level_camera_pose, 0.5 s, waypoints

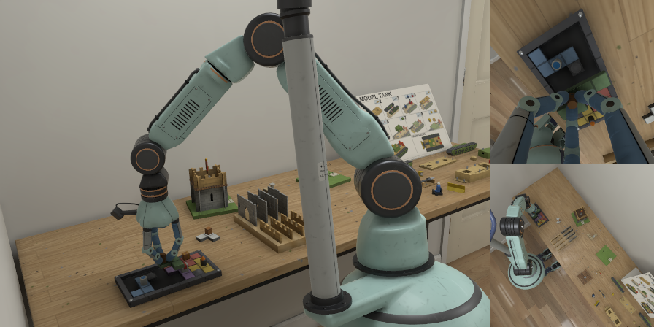R -221 532 960, 0 100 4, 48 -3 88, 11, tips 0 -14 146, 12 6 148, -12 6 147. Base. Camera 607, -2 31 95, 100 5 0
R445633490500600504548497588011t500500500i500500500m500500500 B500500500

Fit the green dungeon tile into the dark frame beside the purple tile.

R445634490500600503548497588000t500504498i487496493m513497494
